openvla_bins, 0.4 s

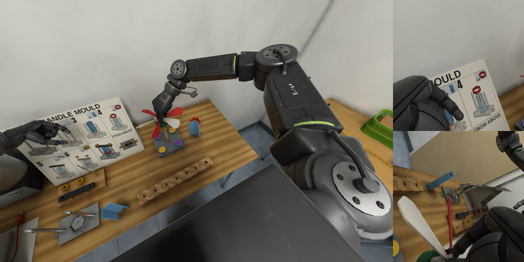R -147 -64 571, -29 49 82, -56 61 -56, 0, tips 13 34 105, 14 47 106, 6 37 55, -9 35 49, -18 35 44. L -438 19 434, 53 32 78, 26 82 -51, 16, tips 13 -19 105, 13 -60 106, 5 -36 62, -9 -33 56, -18 -33 50. Base. Head -27 54. Camera 655, 0 -59 -81

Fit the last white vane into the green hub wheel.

131 131 133 132 125 137 0 128 128 128 128 128 128 128 128 128 128 128 128 128 128 128 128 128 128 128 128 128 51 128 128 128 128 128 128 128 128 128 128 128 128 128 128 128 128 128 128 128 128
